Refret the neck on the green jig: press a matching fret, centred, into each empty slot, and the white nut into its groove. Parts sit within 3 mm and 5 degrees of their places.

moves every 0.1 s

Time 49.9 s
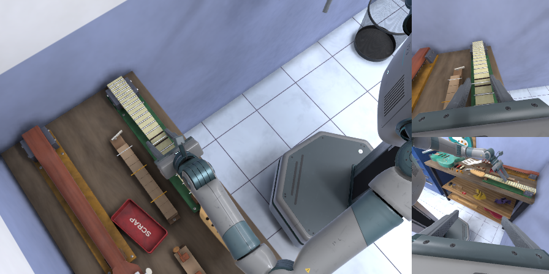C568 R571763460470567432412509548128e640780538 L464812372452561562579500561057e549777264

L505501501
hold
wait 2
L501505500
L501511499
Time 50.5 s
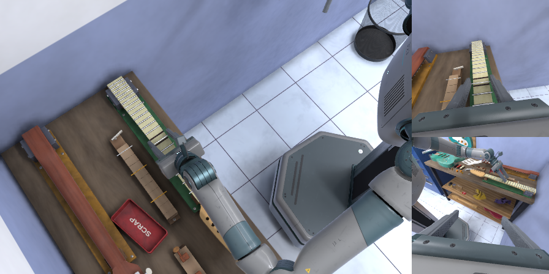C568 R571763460470567432412509548128e640780538 L464812372452561563579500561057e550777264

L501517499
L501518499
L501515500
L501514499
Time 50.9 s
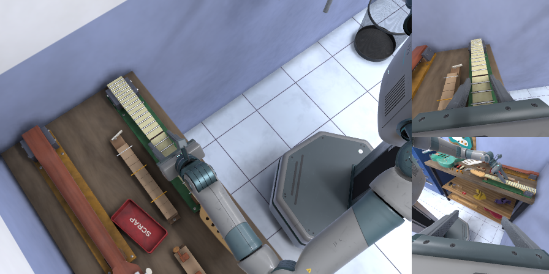C568 R572763460470567432412509547128e640780537 L464816373451560564579500561057e551779264

L501508499
L501501499
L501499499
hold
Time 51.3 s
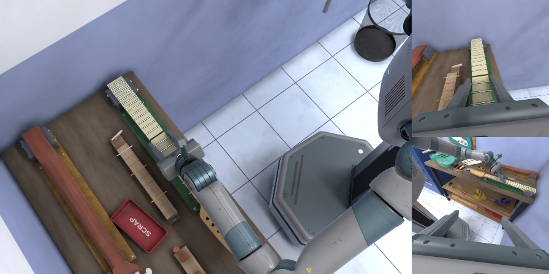C568 R571763461470567432412509548128e640780537 L464816373452561563579500561057e551779264

hold
hold
hold
hold
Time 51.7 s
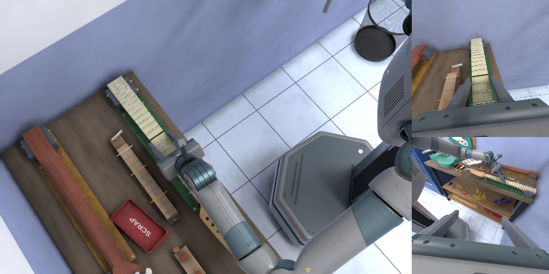C568 R571763460470567432412509548128e640780538 L464816373452561563579500561057e551779264

L501499499500500500517
hold
hold
hold
L499495500
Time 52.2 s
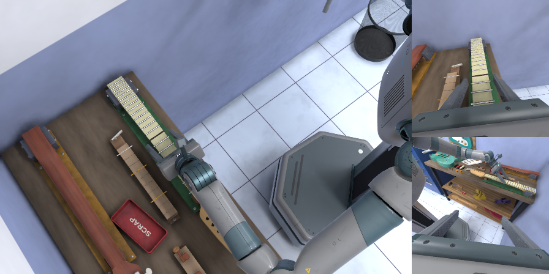C568 R571763460470567432412509548128e640780538 L465816372452562563579500561074e551779264

L497488499
L488481498
L475478495500499501500
L461482492
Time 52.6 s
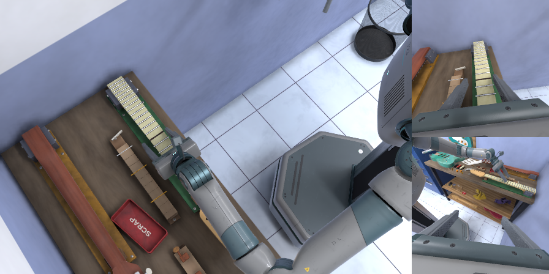C568 R571763460470567432412509548128e640780538 L461811372452561563579500561074e548777265

L448491489
L445502488501500500500
L450512490
L462516492
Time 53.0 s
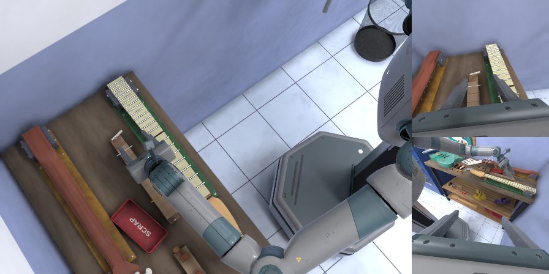C568 R571763460470567432413509548128e640780538 L442810368452561563579499561074e542774273

L476517494
L487512496
L496507498
L499502499
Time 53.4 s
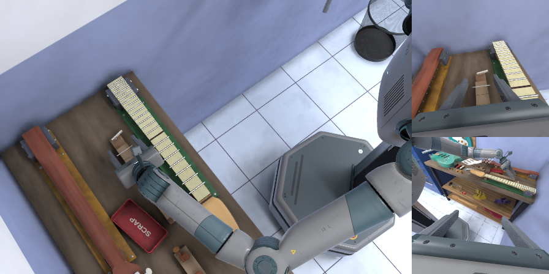C568 R571763460470567432412509548128e641780538 L435815367452561563579499561074e540776278

L501500499500500501500
hold
hold
hold
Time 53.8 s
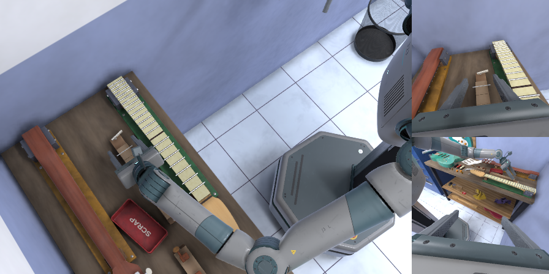C568 R571763460470567432412509548128e641780538 L435816367451560563579500561074e540776277

L501507499
L501514499
L501516500
L501511500
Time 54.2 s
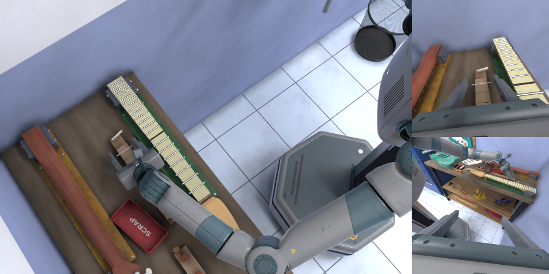C568 R571763460470567432412509548128e641780538 L435820367451560563579500561074e540778278

hold
L502501500500500500460
L501500500500500500460
L501500500500500500460
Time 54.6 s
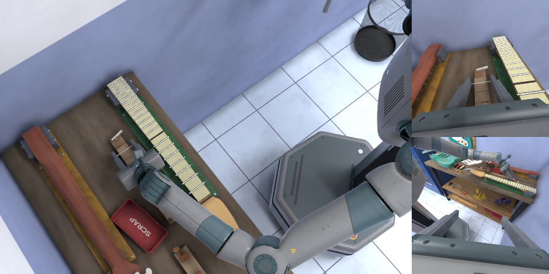C568 R571763460470567432412509548128e641780538 L435821367451560563579500561057e541778279

L501500499500500500490
L501500499500500500490
L501500499500500500490
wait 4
L502492500
L505484501
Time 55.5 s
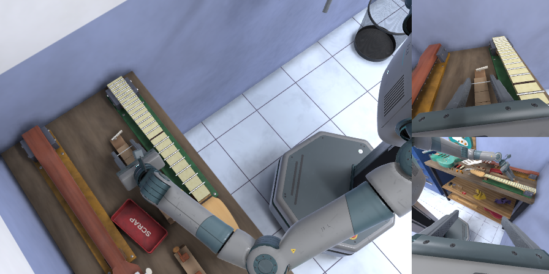C568 R571763460470567432412509548128e641780538 L435820367451560563579500561057e541778278

L513472505
L525468509
L539473516
L550482521500500500500e509497482
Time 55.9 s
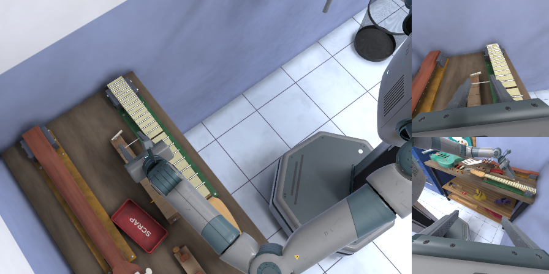C568 R571763460470567432412509547128e641780538 L445811371451560563579500561057e542775273

L551494521
L545501518
L532506513
L521506508
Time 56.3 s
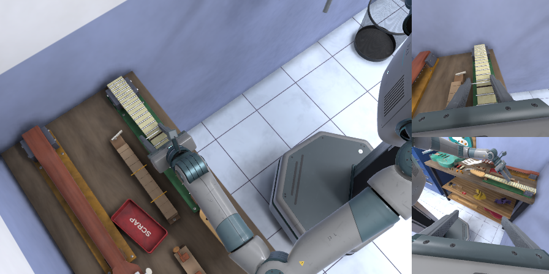C568 R571763460470567432412509547128e640780538 L459811377451560563579500561057e546777269

L511504504
hold
hold
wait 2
L501505499
